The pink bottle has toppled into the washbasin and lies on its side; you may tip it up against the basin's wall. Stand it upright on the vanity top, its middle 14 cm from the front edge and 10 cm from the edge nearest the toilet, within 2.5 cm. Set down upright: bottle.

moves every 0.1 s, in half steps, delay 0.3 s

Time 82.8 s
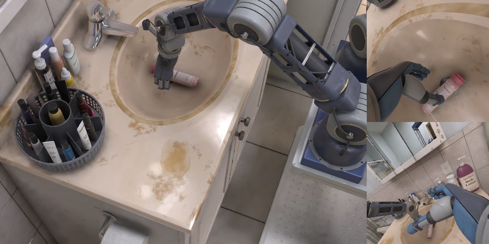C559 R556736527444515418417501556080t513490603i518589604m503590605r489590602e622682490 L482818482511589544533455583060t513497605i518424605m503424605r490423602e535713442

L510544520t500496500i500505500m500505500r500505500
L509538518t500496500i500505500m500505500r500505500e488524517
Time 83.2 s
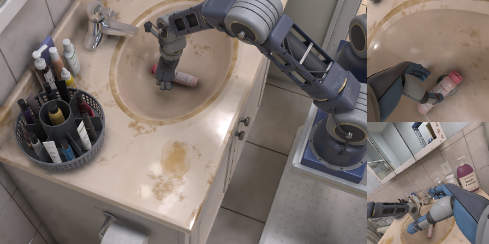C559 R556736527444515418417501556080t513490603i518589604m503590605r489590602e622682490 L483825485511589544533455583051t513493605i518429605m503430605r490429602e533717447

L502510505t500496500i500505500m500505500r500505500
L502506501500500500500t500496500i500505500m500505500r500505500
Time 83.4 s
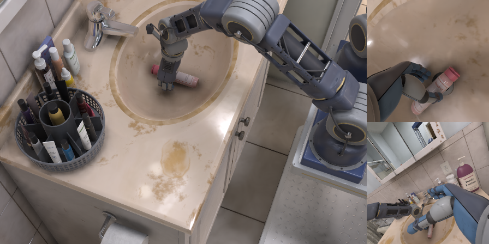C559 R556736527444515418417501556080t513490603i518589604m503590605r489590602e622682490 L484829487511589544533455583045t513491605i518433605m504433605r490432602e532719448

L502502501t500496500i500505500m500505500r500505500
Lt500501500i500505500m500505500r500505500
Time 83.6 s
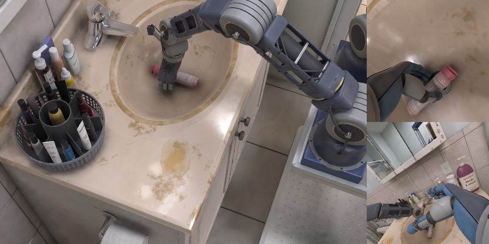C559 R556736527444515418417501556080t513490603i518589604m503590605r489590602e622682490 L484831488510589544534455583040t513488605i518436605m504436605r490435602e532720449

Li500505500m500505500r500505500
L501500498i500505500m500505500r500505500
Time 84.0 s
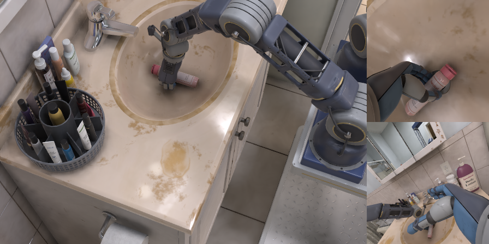C559 R556736527444515418417501556080t513490603i518589604m503590605r489590602e622682490 L484832488510589544534455583033t513488605i518442605m504442605r490441602e532720449

Li500506500m500500499r500505500
Lt500492499i500502499m500501499r500506500
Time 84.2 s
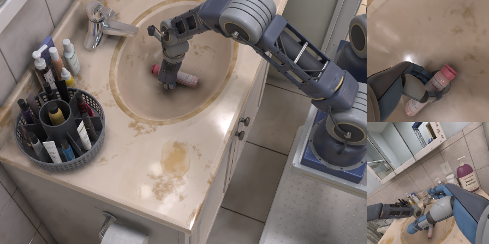C559 R556736527444515418417501556080t513490603i518589604m503590605r489590602e622682490 L484832488510589544534455583032t513489605i518445605m504445606r490444602e532721449

Lt501484498i500505498m500503498
L503496499t501476495i500508496m500506498r500503499
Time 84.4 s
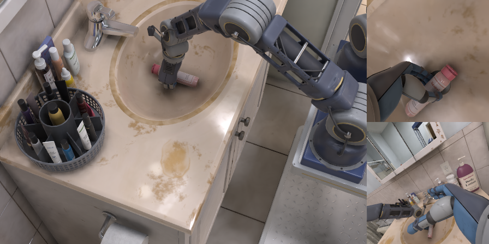C559 R556736527444515418417501556080t513490603i518589604m503590605r489590602e622682490 L484832488510589544534455583031t513490605i518447606m504447606r490447602e532721449

L503484499501500503500t501476495i499510496r500505498
L503468497502502505500i499512496m500507498
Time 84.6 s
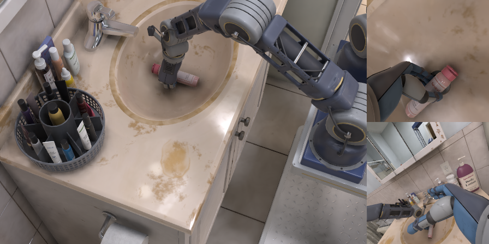C559 R556736527444515418417501556080t513490603i518589604m503590605r489590602e622682490 L484832488510589544534455583030t513490605i518448606m504447605r489449603e532721449

L505442491506504508500i499513496
L507420486509506512500r501505498
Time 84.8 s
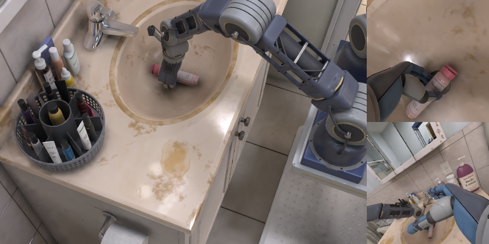C559 R556736527444515418417501556080t513490603i518589604m503590605r489590602e622682490 L484832488510589544534455583027t513487604i518447605m503447605r489449603e532720449

L506422483512508513500
L504436482512510513500
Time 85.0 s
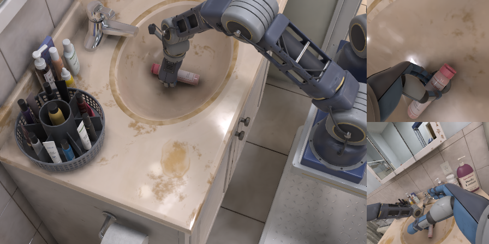C559 R556736527444515418417501556080t513490603i518589604m503590605r489590602e622682490 L484828488509589545536455582027t514487604i517447605m503448605r489449603e535715447

L503456484509508510500
L503474491506506506500
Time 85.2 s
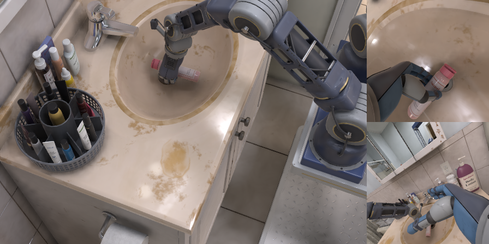C559 R556736527444515418417501556080t513490603i518589604m503590605r489590602e622682490 L485821487506588547539454580027t513487604i517448605m503448605r489450603e538711445

L502488494
Lt499477495i500512496
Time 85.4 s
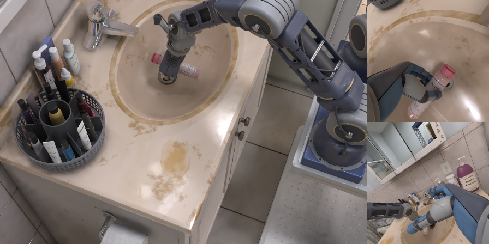C559 R556736527444515418417501556080t513490603i518589604m503590605r489590602e622682490 L485813484503585552545452576027t514488604i517448605m503448605r489450602e543704440

hold
hold
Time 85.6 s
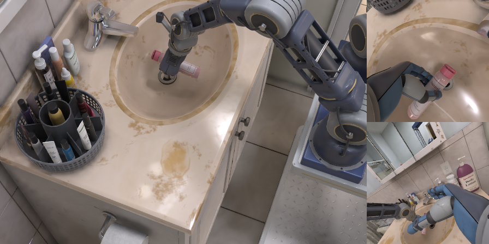C559 R556736527444515418417501556080t513490603i518589604m503590605r489590602e622682490 L485811484503585553547452574027t514488604i517448605m503448605r489450602e544703439

hold
L503482497503500503500
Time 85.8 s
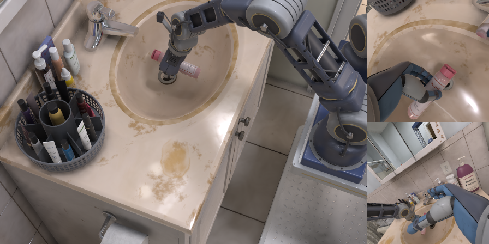C559 R556736527444515418417501556080t513490603i518589604m503590605r489590602e622682490 L485810484503585553547452574027t513488604i517448605m503448605r489450602e544703439

L505464491506504508500e520480479
L507450481508508513500e533468467
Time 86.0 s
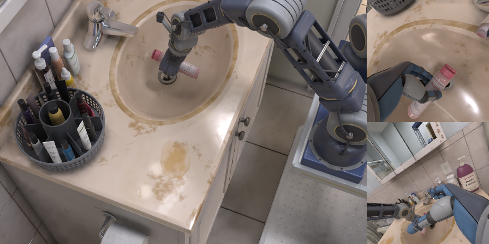C559 R556736527444515418417501556080t513490603i518589604m503590605r489590602e622682490 L485810484503585553547452574027t513488604i518448605m503448605r489450603e544703439

L505442472513512517500
L506438460518516521500
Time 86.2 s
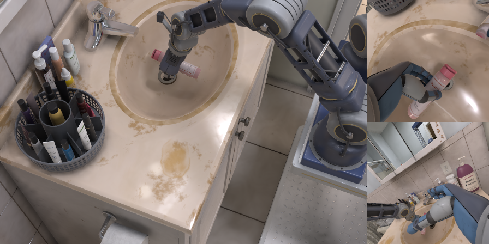C559 R556736527444515418417501556080t513490603i518589604m503590605r489590602e622682490 L485809484502584554547452574027t513488604i518448605m503448605r489450603e545702439

L503440448519518526500
L502442435517516529500
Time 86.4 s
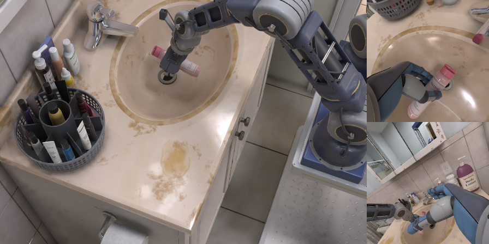C559 R556736527444515418417501556080t513490603i518589604m503590605r489590602e622682490 L486803481499582557553452570027t513488604i518448605m503448605r489450603e551697433

L499444423517512529500
L497446412517510531500
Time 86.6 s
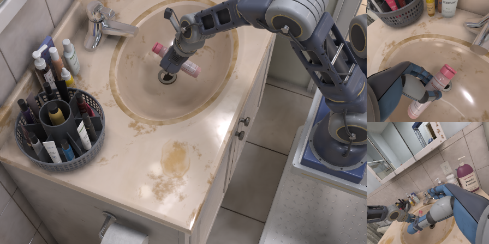C559 R556736527444515418417501556080t513490603i518589604m503590605r489590602e622682490 L486796477496577563562452563027t513488604i518448605m503448605r489450602e557692427

L494450402516508533500
L493456398516504533500e537486456
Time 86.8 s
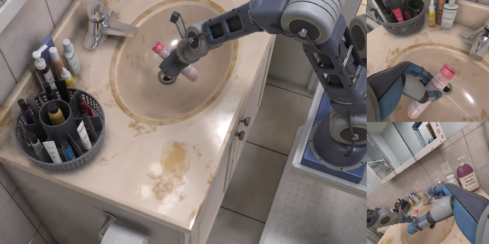C559 R556736527444515418417501556080t513490603i518589604m503590605r489590602e622682490 L486790470491572568570456556027t513488604i518448605m503448605r489450603e563689421

L492462396515502531500t498477495m501507497
L491466393515500529500
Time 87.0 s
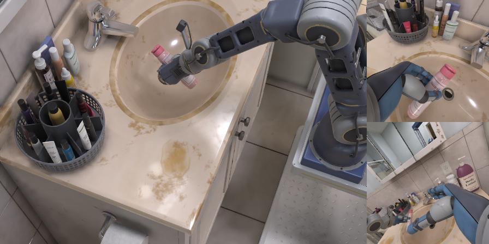C559 R556736527444515418417501556080t513490603i518589604m503590605r489590602e622682490 L485784460485567573577462551027t513488604i518448605m503448605r489450603e568687415

L490472390515498529500
L490480390517498531500
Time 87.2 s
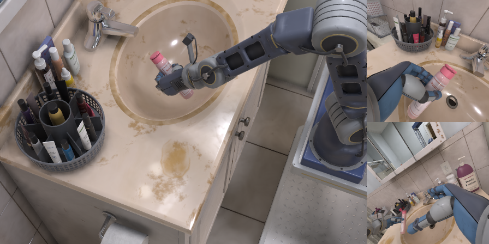C559 R556736527444515418417501556080t513490603i518589604m503590605r489590602e622682490 L484780449478560577582469548027t513488604i518448605m503448605r489450603e571686411

L490484390519498532500
L490492395521498531500
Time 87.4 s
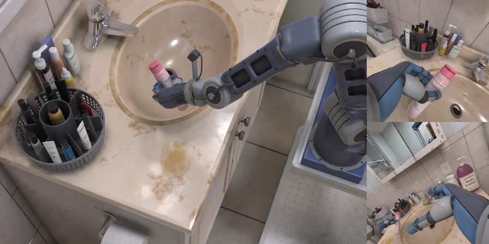C559 R556736527444515418417501556080t513490603i518589604m503590605r489590602e621682490 L482776437472553580585475546027t512488604i518448605m504448605r489449603e572686407

L489498403523498531500
L490504414523498531500
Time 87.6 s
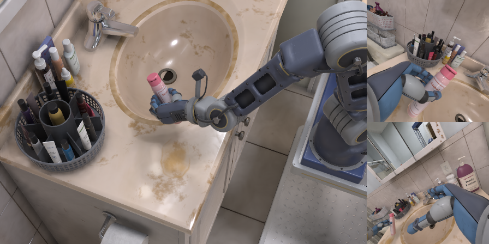C559 R556736527444515418417501556080t513490603i518589604m503590605r489590602e621682490 L481774426466544583587482546027t512488604i518448605m504448605r489449603e569688401

L491508423523500531500
L493512436521500531500
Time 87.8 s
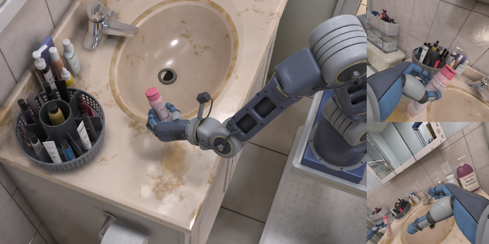C559 R556736527444515418417501556080t513490603i518589604m503590605r489590602e621682490 L479773415461533586589488545027t512488604i518448605m504448605r489449603e564691394

L494514445520500528500
L496520452517500525500
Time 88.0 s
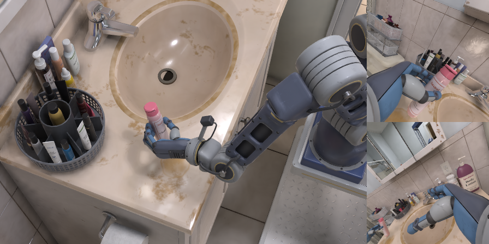C559 R556736527444515418417501556080t513490603i518589604m503590605r489590602e621682490 L478774406457521588589495545027t512488604i518448605m504448605r489449603e559697385

L498524457515498518500
L499524466509496510500
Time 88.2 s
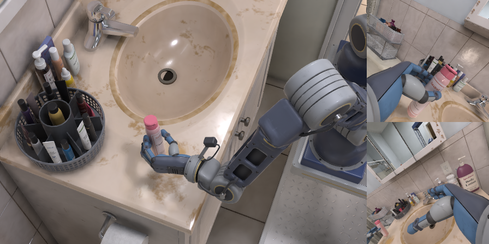C559 R556736527444515418417501556080t513490603i518589604m503590605r489590602e621682490 L477775401456512589590500544027t512488604i518448605m504448605r489449603e557700381

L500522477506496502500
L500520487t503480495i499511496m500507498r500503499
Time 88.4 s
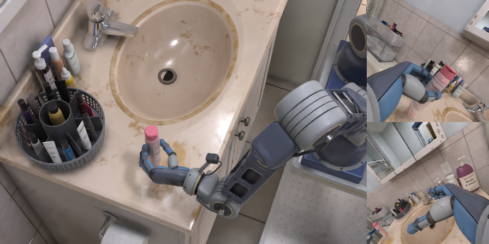C559 R556736527444515418417501556080t513490603i518589604m503590605r489590602e621682490 L476776395455502589589506544027t512488604i518448605m504448605r489449603e553706374

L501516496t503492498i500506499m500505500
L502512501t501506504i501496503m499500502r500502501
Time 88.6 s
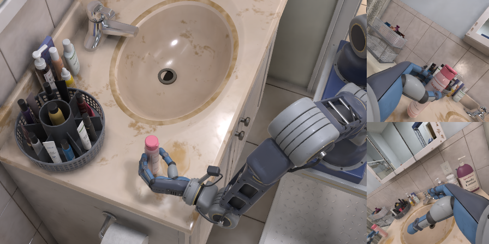C559 R556736527444515418417501556080t513490603i518589604m503590605r489590602e622682490 L476780391454497589588507546008t511474602i517456603m504453604r490452602e550712369

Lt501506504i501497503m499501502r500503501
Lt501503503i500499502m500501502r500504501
